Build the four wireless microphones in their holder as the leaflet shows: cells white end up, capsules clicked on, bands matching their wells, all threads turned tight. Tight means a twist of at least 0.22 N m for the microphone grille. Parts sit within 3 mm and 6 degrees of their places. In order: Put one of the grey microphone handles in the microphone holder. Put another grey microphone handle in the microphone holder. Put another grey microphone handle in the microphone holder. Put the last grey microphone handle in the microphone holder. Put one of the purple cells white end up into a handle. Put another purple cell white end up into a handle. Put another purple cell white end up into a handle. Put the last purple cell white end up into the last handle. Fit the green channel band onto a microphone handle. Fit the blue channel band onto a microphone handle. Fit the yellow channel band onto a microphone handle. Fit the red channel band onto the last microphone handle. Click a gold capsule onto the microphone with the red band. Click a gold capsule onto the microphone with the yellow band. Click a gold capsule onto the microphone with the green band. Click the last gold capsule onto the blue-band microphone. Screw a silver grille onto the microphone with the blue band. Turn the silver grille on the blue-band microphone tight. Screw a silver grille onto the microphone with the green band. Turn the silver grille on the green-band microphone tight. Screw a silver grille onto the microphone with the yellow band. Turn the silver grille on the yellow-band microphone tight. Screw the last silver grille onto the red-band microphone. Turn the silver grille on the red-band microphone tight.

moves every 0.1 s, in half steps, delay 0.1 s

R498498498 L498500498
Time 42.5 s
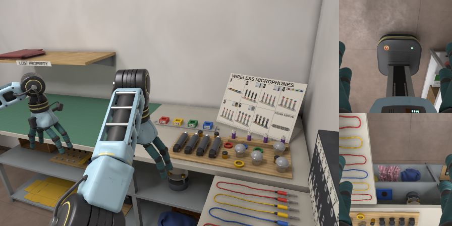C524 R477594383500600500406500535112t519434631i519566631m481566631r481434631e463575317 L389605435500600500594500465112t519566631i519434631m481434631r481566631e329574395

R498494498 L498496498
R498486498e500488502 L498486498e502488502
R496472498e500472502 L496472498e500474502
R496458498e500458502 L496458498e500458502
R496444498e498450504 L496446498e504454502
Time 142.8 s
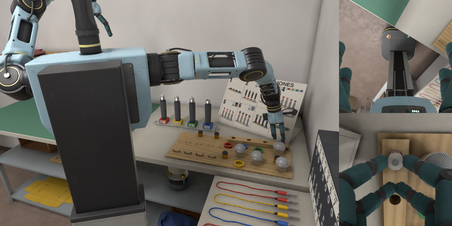C524 R618647502523597492465500406013t518485630i519515630m481506627r481494627e565550457 L414525540500600500599500515112t519566631i519434631m481434631r481566631e380494475

R485438508
R468434521e501494470
R449436535e502498478
R433442553500498500500
R420448562
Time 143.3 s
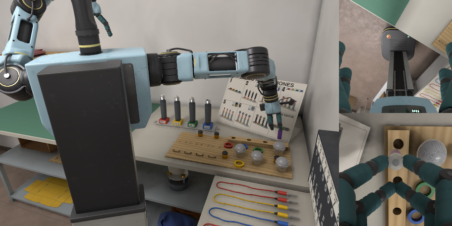C524 R613635505524597492465501406013t518486630i519515631m481506628r481494628e565548450 L414525540500600500599500515112t519566631i519434631m481434631r481566631e380494475

R411452571
R403452574500498502500
R401452576
R399454576500498502500
R401454576500498500500
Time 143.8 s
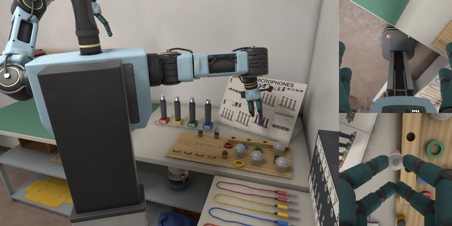C524 R594624521524597493467501406013t518486630i519515631m481506628r481494628e565547453 L414525540500600500599500515112t519566631i519434631m481434631r481566631e380494475

R399454576
R399454576500498500500
R399454576
R401454576500496500500
R401454576e470494583
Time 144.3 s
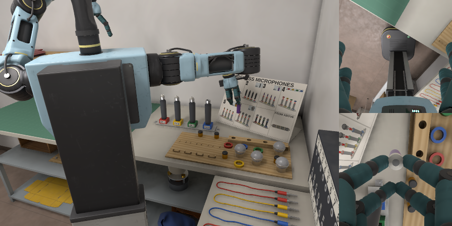C524 R572614539524597493468501405013t518486630i519515631m481506628r481494628e563548467 L414525540500600500599500515112t519566631i519434631m481434631r481566631e380494475

R401456576e464490586 Le502500504
R403456574500498502500
R408460569
R414464565500498500500
R427478553
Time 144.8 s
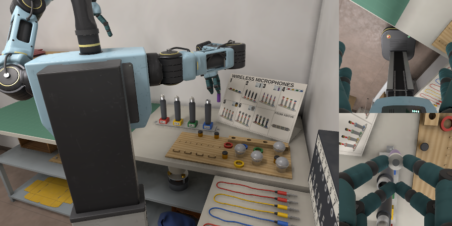C524 R550605556524597493470500405013t518486630i519515631m481506628r481494628e555547485 L414525540500600500599500515112t519566631i519434631m481434631r481566631e380494475

R445494538
R468504521
hold
R494502501
hold
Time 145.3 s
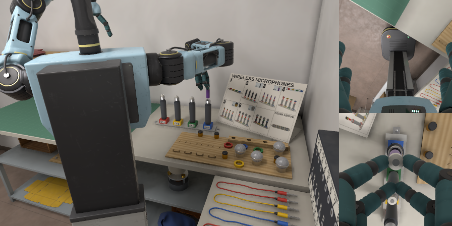C524 R539603565524597493470500405013t518486630i519515631m481506628r481494628e547546494 L414525540500600500599500515112t519566631i519434631m481434631r481566631e380494475

hold
hold
R500500498498498502500
R502504498496498502500
R502510498
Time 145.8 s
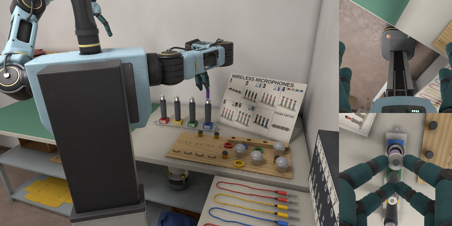C524 R539604565523597492471499404013t518486630i519515631m481506628r481494628e547547494 L414525540500600500599500515112t519566631i519434631m481434631r481566631e380494475

R500516496
R498520496
R498524496500500500500
R498528498t500509497i500484494
R498534498
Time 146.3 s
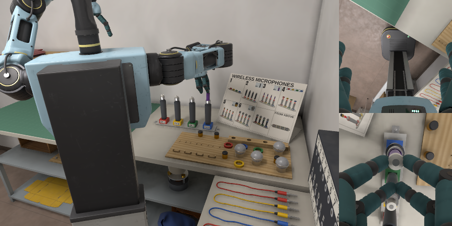C524 R539608564523597491471498404013t518486630i519515631m481506628r481494628e547548495 L414525540500600500599500515112t519566631i519434631m481434631r481566631e380494475

R498538498
R500538496
R500534496
R500528496
R498518496
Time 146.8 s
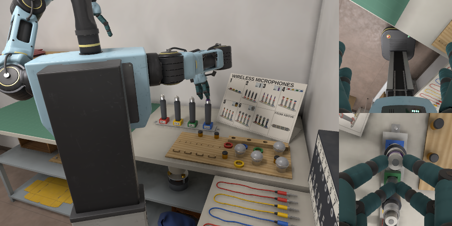C524 R540617565523597491471498404013t518486630i519515631m481506628r481494628e546551496 L414525540500600500599500515112t519566631i519434631m481434631r481566631e380494475

R498510496
R498504498
hold
hold
hold
Rt500505498i500492497m500497498r500503498
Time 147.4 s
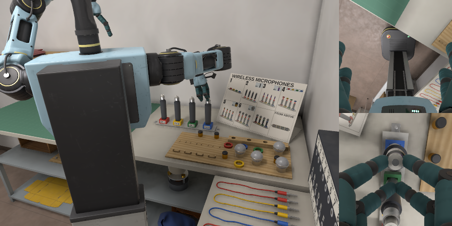C524 R540619565523597491471498404014t518485630i519515631m481506628r481493628e546552496 L414525540500600500599500515112t519566631i519434631m481434631r481566631e380494475

Rt500499500i500501500m500499500r500499500
Rt500498500i500502500m500502500r500498500
Rt500496500i500504500m500504500r500496500
Rt500493500i500507500m500511501r500490501
Rt500493500i500508500m500512502r500489502
Rt500496500i500504500m500511502r500490502
Rm500507502r500493502
hold
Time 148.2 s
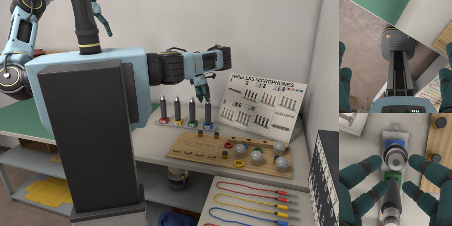C524 R540619565523597491471498404030t518477631i519523631m481518630r481482630e546552496 L414525540500600500599500515112t519566631i519434631m481434631r481566631e380494475

R498496496m500503501r500497501
R498486496
R500470496
R507454485500496502500r500498500
R521442464500488504500m500501500
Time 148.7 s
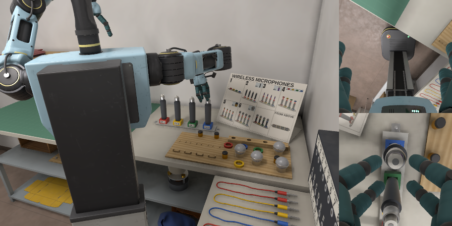C524 R540617565523597491471498404030t518477631i519523631m481522631r481478631e546551496 L414525540500600500599500515112t519566631i519434631m481434631r481566631e380494475

R538448438503478506500t500498501i500502500m500502500r500498500
R556466412503470508500
R566494397501464508500t500497500i500503500m500503500r500497500
R570520393501462508500r500498500
R568538395499460510500t500498500i500502500m500503500r500497500
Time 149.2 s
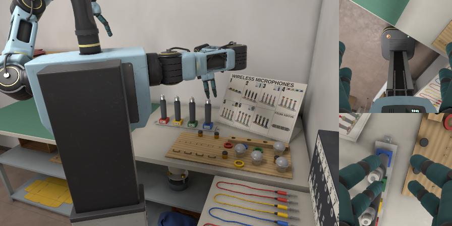C524 R549609551519598497488499401034t518475631i519525631m481524631r481476631e558548479 L414525540500600500599500515112t519566631i519434631m481434631r481566631e380494475

R564550397499462510500
R564554399499462510500t500498500i500502500m500503500r500497500
R565558401499462510500i500502500r500498500e513498404 Le502504504
R563560401499462510500t500497500i500503500m500503500r500497500e506500413
R561562404497464510500r500498500e502498421
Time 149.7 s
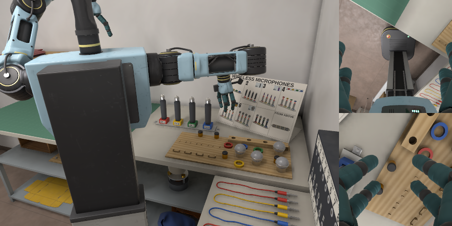C524 R564620529512599502518499402039t518472631i519527631m481528631r481472631e565547454 L414525540500600500599500515112t519566631i519434631m481434631r481566631e380494475

R563562403497464508500t500497500i500503500m500503500r500497500e499496432
R563562403497464508500m500502500r500498500
R561562406497464508500t500498500i500503500m500502500r500498500
R559560410497464506500m500502500r500498500
R554560416499468506500t500498500i500502500m500502500r500498500
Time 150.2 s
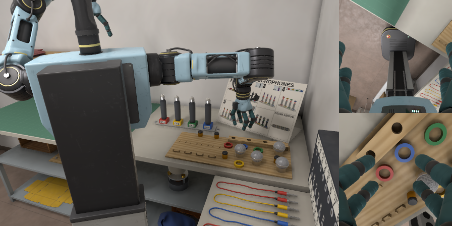C524 R578635508504600502545500411046t518469631i519531631m481531631r481469631e565546439 L414525540500600500599500515112t519566631i519434631m481434631r481566631e380494475

R549558425499472506500e499506486
R539554442498478504500e502510498
R524548461498484502500e501512510
R512534479e501510512 Le504498500
hold
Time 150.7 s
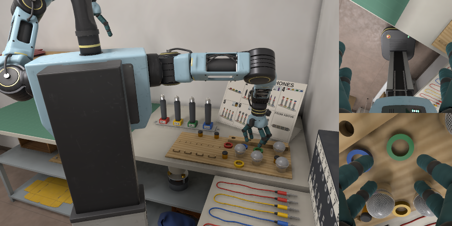C524 R589648493499600500563501422049t518467631i519532631m481532631r481468631e564547436 L414525540500600500599500515112t519566631i519434631m481434631r481566631e380495475

hold
hold
hold
hold
R500516498
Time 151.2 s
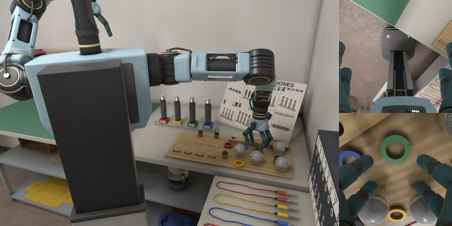C524 R589650492499600500564501423049t518467631i519532631m481532631r481468631e564548437 L414525540500600500599500515112t519566631i519434631m481434631r481566631e380494475

R500534498500500498500
R498544498
R498540500
R498528498
R498514498e502498522
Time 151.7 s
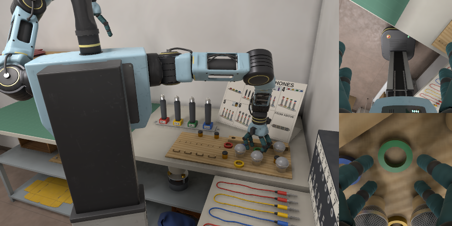C524 R589657492500600500564500423049t518467631i519532631m481532631r481468631e565549442 L414525540500600500599500515112t519566631i519434631m481434631r481566631e380494475

hold
hold
hold
Rt500506500i500494500m500494500r500506500
Rt500512500i500488500m500488500r500512500
